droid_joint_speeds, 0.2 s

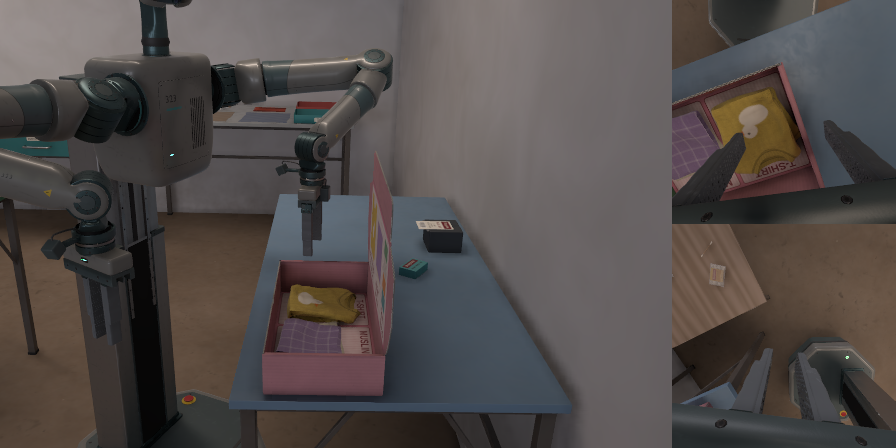R joints 52 102 -75 138 78 -69 -41, 297 -492 191, 0 1 -100, -98 17 0, 30. L joints 100 29 -126 135 72 -62 120, 408 136 158, 2 0 -100, -22 98 0, 104. Torso joints 818. Base. Camera 1025 -1195 752, -36 87 -34, 92 39 3

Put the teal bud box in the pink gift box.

[0.00, 0.00, -0.01, 0.00, 0.00, 0.01, 0.00, 0.77, -0.15, 0.66, 0.05, 0.22, -0.12, -0.24, -0.59, 0.19, 0.002, 0.000, 0.000, 0.00]
